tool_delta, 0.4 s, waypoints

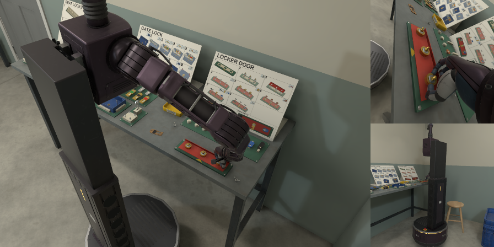R 147 984 806, -1 100 0, -23 0 97, 13, tips 10 22 91, 17 57 92, 6 38 53, -8 36 47, -19 35 43. Base. Camera 1803, 0 68 73, 100 0 0

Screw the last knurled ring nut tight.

R500501500500500483487t502503499i500497499m500500500r500499500l500500500 B500500500
